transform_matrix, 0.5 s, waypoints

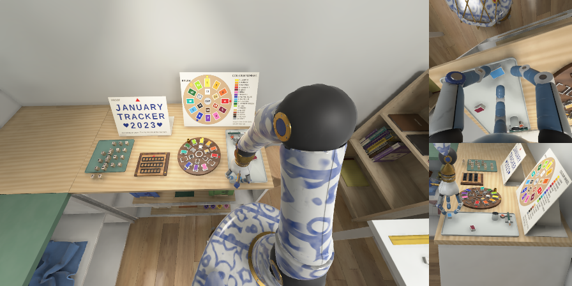R 324 193 40, 0 0 -100, 39 92 0, 41, tips 0 -28 147, 25 15 146, -24 14 147. Base. Camera 6 179 745, 52 22 -82, 39 -92 0
matrix: -0.920 0.393 -0.003 0.324 0.393 0.920 -0.002 0.193 0.002 -0.003 -1.000 0.040; gripper: 0.041; thumb: 0.000 -0.028 0.147; index: 0.025 0.015 0.146; middle: -0.024 0.014 0.147
base: 0.000 0.000 0.000

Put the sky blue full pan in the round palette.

matrix: -0.918 0.395 -0.004 0.324 0.395 0.918 -0.004 0.193 0.002 -0.006 -1.000 0.037; thumb: 0.000 -0.030 0.146; middle: -0.025 0.014 0.147
